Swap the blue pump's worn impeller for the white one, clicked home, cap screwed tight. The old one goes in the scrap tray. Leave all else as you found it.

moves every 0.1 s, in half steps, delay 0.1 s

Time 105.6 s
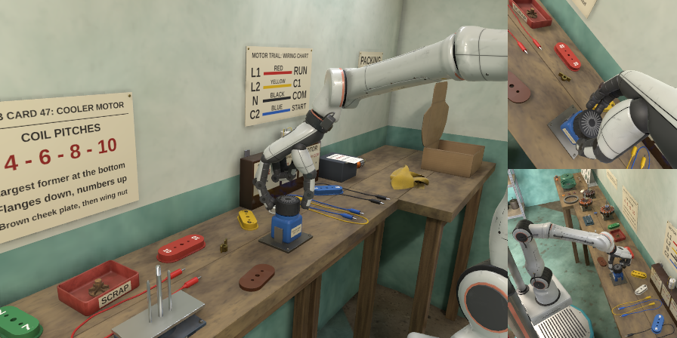C517 R521586470513599500402512514063t521524677i534609678m509608678r486557594l470555584e600499383

R501502497497426499500
R501502497497424499500
R502500496497418499500
R502500496497412499500
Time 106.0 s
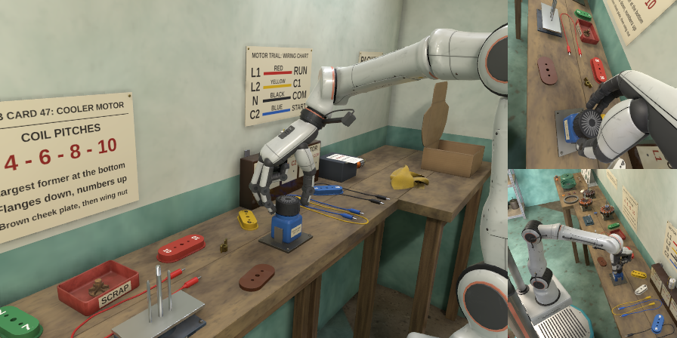C517 R521587470511599506408513463063t521524677i534609678m509608678r486557594l470555584e593501394

R501500497497414499500
R502502499496426498500
R503502498498444497500t500504500i500495500m500496500
R501500497498470497500t500505500i500494500m500495500
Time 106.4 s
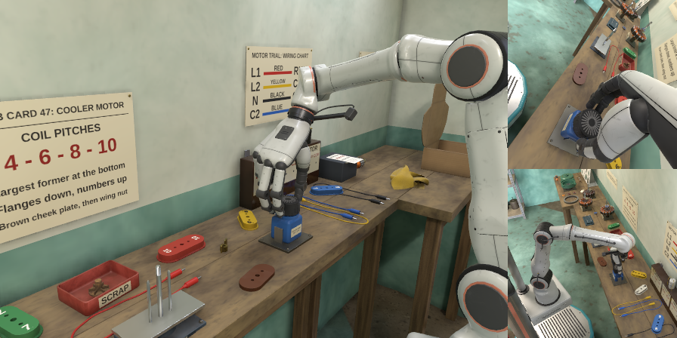C517 R521587470506599511443513418059t521526677i534606678m509606678r486557594l470555584e586504405

R501498497496490498500t500505500i500494500m500495500
R502500499496498498500t500500499i500494500m500495500
R502500499499498498500i500494500m500495500
Rt500503499i499498499m500499499
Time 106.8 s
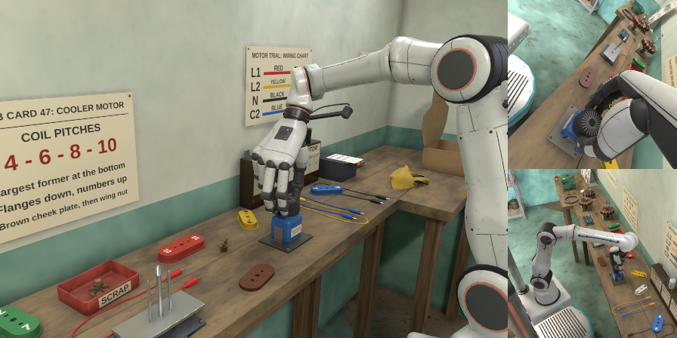C517 R521587470507599510446512417054t522526676i534601679m509601678r486557594l470555584e585504407

R502500499500506500500t501521497i499492498m500493497r500500498l501501498
R501500502500526500500t503537492i498484496m500486495r500500496l501501496
R500498500500548500500t504544487i498479494m499481493r500500496
R500498500500572500500r500500496l501501496
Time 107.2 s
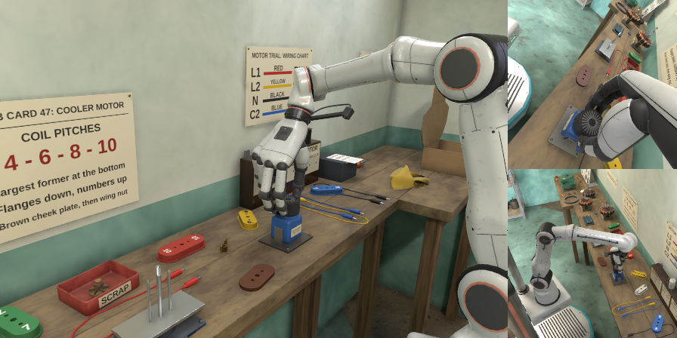C517 R521587470509599509432512428050t521530676i534601678m509601677r486557590l470556581e587503404

R500498500501586502500t504543487i497477494m499479493r500500496l501501497
R500496500501590502500r500500496l501501497
R500496500501586502500t505543487r500501496l500501497
R500498500502580503500r499501496l500501497
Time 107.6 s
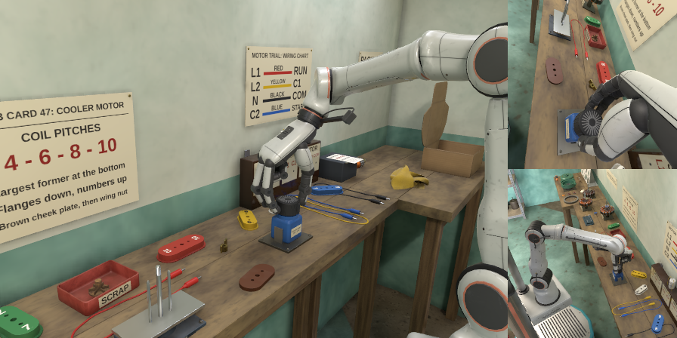C517 R521587470513599500401513491049t520530676i534601678m508601677r486558585l470558576e595500392

R500496500504574502500
R500496500503570501500r499501496l500501497
R500496500503566501500
R500496500503562501500
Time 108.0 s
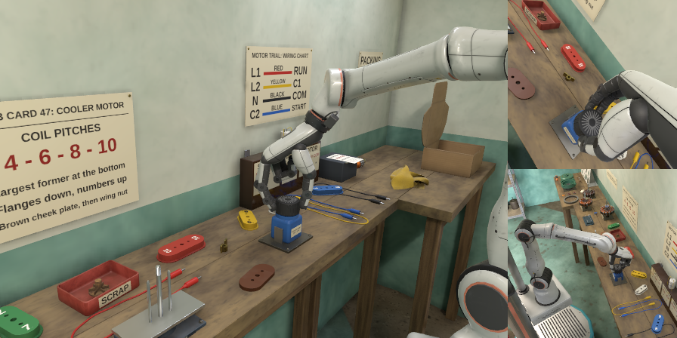C517 R521587470512599495408513536049t520530676i534601678m508601677r486558581l469559573e601499381

R500496500501558502500r500502499l500501499
R500496500501558502500
R500496500502558499500
R500496500502556499500t506543486r500502499
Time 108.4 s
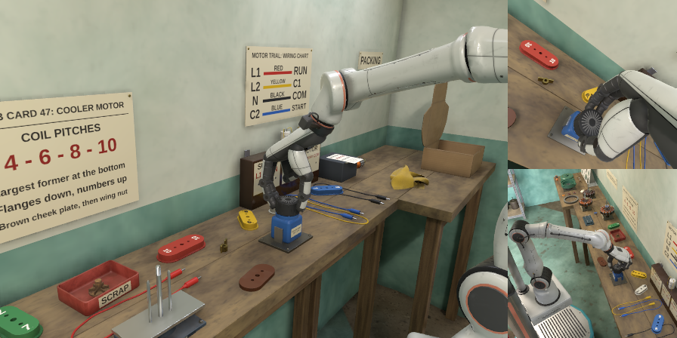C517 R521587470508599490432513572049t520530676i534601678m508601677r486560580l469560572e605500376

R502496499502556499500
R502496499502556499500
R502496499500558500500
R502498499499564498500
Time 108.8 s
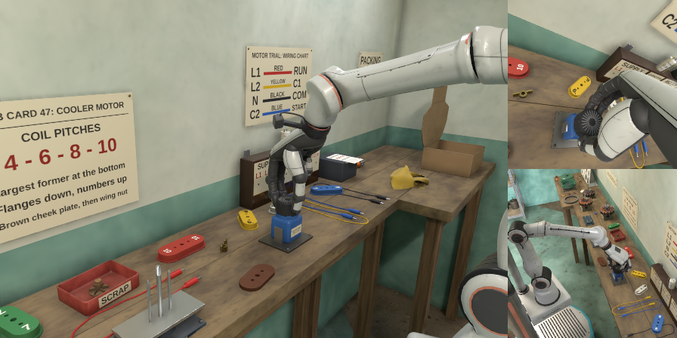C517 R521587470502599488474512596049t521531676i534601678m508601677r486561579l469560572e606500375

R500498500499566498500
R502498499499576498500
R502498499498592497500
R502498499498602497500
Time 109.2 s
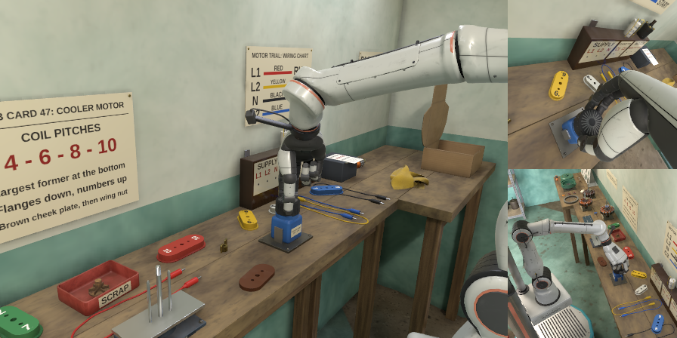C517 R521587470496599489525512596049t521530676i534601678m508601677r486561579l469560572e601499381

R502498499496608498500
R502498496496606498500
R502496496496606498500
R501496497497594499500
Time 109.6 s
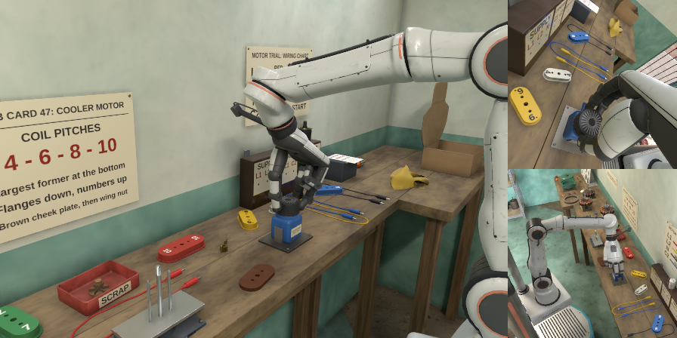C517 R521587470489599495586512549049t522530676i534601678m508601677r486561579l469560572e585501392

R501496497496576500500
R501496497496560500500
R501496497497558502500
R501496497498556501500
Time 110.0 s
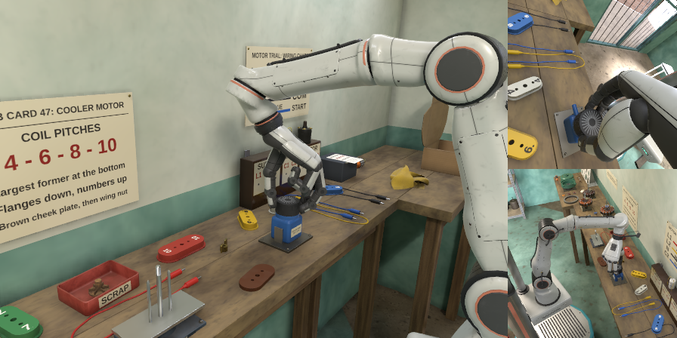C517 R521587470488599502599512495049t519531676i535601678m508601678r486561579l469560572e576505401

R501496497498550501500
R501496494497534502500t511543487
R501496494498516504500t516542487
hold
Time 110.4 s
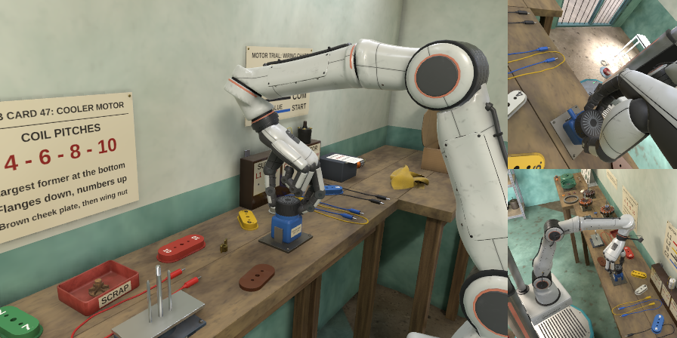C517 R521587471489599504597511477047t512532675i536599678m509602678r486561579l469560572e573507404

Rt520542487i495479494m499477493
hold
Rt511522496i497489498m499488497
Rt499500500i500499500m499500500
R501496494499504503500t499499500i500501500m500501500
R501496494499500503500t500499500i500501500m500501500
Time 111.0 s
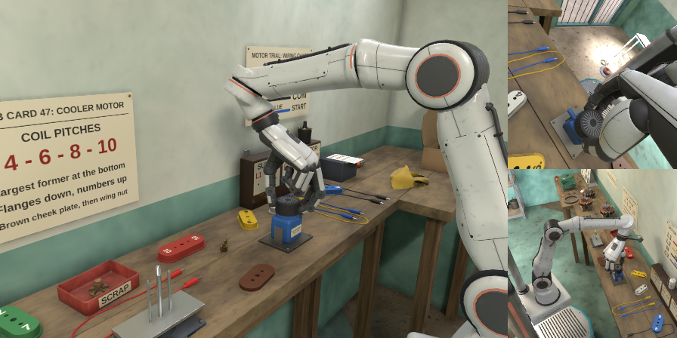C517 R521587471489599504597511477051t512529676i537600678m509603678r486561579l469560572e574507404

Rt500499500i499502500m500502500
R501498497498498501500t500498500i499502500m500502500
R501492497498496501500t504492500i498508500m500508500r500497504l501497503
R502484499500494500500t507488500i498514499m500513500r500496505l500498504
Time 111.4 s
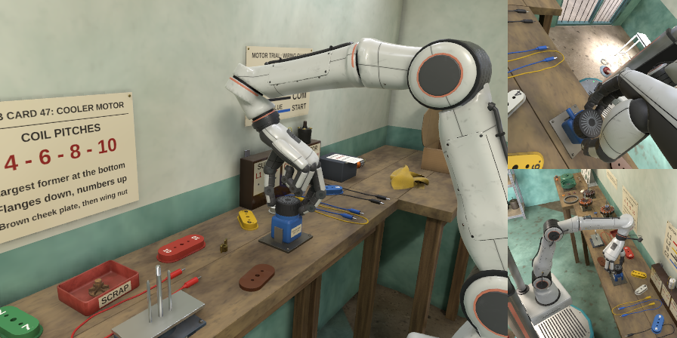C517 R521587470488599503597512478056t512528676i536603678m509606678r486561579l469560572e574506404

R505466497500488500500t507486500i498518499m500516500r500497509l501497508
R507448493500480500500t505485501i499517500m500517500r500499506l500500505
R518434484501466502500t503488500l501499503
R531428470500452500500m500505499r500500503l500500502
